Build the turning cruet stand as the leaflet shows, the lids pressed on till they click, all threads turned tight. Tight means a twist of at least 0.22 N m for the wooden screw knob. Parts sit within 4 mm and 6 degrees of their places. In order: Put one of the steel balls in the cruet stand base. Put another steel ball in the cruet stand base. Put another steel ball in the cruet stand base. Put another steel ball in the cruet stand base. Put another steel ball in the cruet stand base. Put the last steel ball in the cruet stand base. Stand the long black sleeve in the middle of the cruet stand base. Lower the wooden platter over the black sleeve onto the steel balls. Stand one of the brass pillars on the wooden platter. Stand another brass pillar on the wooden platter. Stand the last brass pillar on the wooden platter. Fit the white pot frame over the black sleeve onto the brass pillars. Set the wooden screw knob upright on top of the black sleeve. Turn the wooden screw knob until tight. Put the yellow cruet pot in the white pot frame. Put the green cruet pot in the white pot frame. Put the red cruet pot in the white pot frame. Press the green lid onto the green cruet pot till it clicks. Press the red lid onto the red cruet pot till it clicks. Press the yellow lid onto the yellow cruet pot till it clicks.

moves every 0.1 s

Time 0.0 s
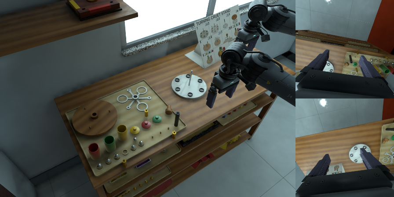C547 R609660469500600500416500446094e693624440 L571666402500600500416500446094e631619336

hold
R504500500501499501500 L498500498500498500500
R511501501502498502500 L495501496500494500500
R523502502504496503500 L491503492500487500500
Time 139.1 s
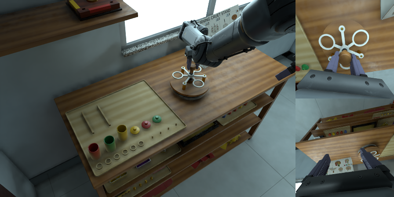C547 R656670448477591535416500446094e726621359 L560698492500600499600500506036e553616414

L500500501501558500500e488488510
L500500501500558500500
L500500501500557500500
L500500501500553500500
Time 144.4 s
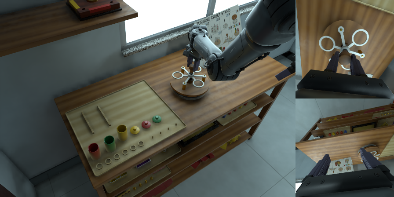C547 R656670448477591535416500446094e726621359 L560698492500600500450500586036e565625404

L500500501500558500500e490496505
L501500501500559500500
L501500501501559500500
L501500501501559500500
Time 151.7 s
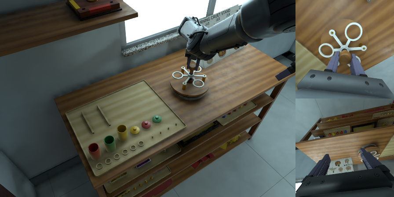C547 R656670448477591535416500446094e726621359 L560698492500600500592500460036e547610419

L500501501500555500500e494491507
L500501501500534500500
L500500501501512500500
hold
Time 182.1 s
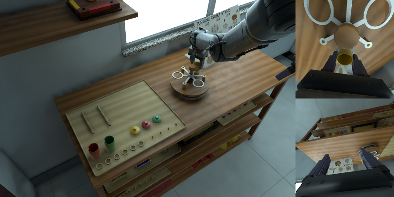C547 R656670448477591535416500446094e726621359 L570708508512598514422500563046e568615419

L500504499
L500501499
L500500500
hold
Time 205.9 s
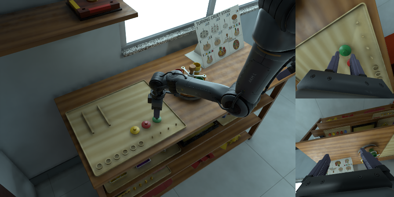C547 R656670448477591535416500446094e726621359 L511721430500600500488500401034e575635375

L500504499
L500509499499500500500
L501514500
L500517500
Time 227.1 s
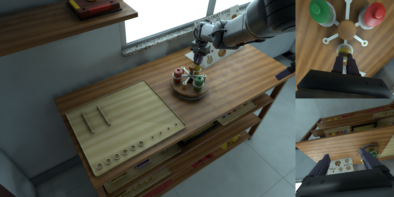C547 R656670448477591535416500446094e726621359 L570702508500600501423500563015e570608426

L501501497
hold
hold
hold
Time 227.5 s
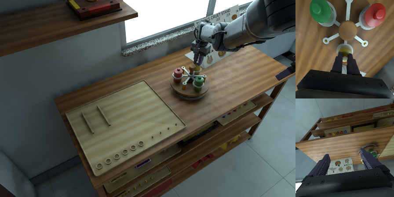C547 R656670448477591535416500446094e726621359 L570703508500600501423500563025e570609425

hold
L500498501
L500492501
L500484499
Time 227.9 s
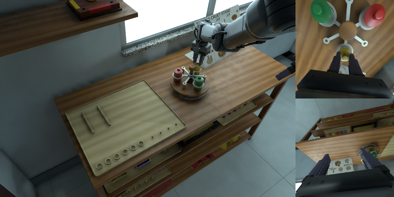C547 R656670448477591535416500446094e726621359 L570701508500600500422500563027e570610425

L500476495
L499472487500500500540
L497477471500500500540
L495485454500500500540
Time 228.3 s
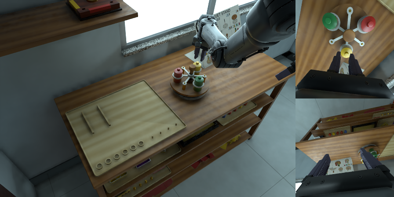C547 R656670448477591535416500446094e726621359 L570690501500600501423499563027e570621411

L494490442499500500540
L493490436499500500540
L493492434500500500540
L493496434499500500531
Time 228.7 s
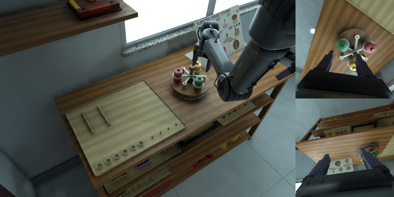C547 R656670448477591535416500446094e726621359 L567685474500600501423499563067e573633384

L494500438
L494502445
L496503459
L497502475
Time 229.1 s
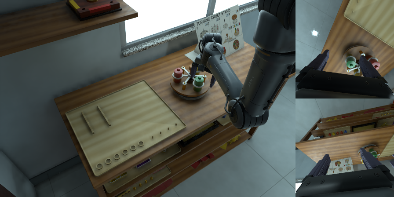C547 R656670447477591535416500446094e726621359 L565685450500600500423500563094e577635361

L499501490
L500501497
hold
hold
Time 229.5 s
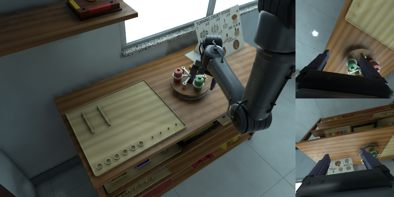C547 R656670448477591535416500446094e726621359 L565686447500600500423500563094e578635359

hold
hold
hold
hold
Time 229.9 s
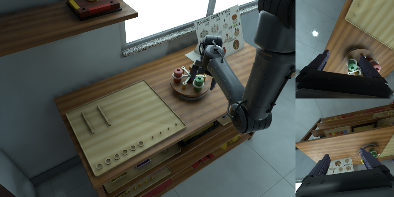C547 R656670448477591535416500446094e726621359 L565686447500600500423500563094e578635359

hold
hold
hold
hold
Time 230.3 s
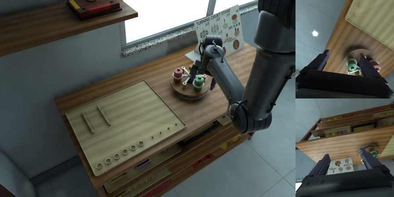C547 R656670448477591535416500446094e726621359 L565686448500600500423500563094e578635359

done
